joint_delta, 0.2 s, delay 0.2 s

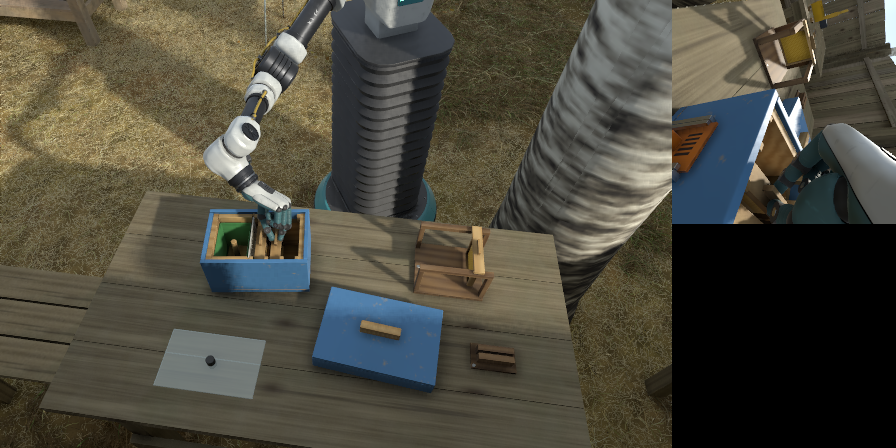R joints 38 50 54 84 -72 -105, 556 -571 131, 55 -17 -82, 43 90 9, 0, tips 14 34 124, 16 54 126, 7 44 71, -10 40 62, -22 40 56. Torso joints 363. Base. Camera 1205 -684 1037, -56 23 -80, 37 93 1

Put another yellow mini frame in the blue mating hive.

R500500500501500500504t501500500i499507499m500500503r500499503l500500502 B500500500
